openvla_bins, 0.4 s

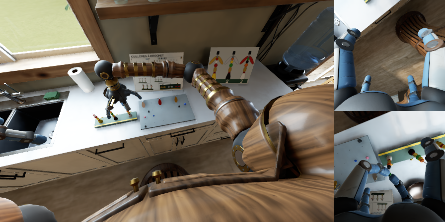R -273 -28 735, 0 54 84, -66 -63 41, 5, tips 0 -12 163, 115 0 177, 0 13 162, -116 0 177. L -410 109 243, 0 54 84, 90 -37 24, 195, tips 0 110 179, 110 0 179, 0 -110 179, -110 0 179. Base. Camera 749, 0 -54 -84

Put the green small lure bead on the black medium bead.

128 139 145 128 128 128 0 128 128 128 128 128 128 128 128 128 128 128 128 128 128 128 128 128 128 255 128 128 128 128 128 128 128 128 128 128 128 128 128 128 128
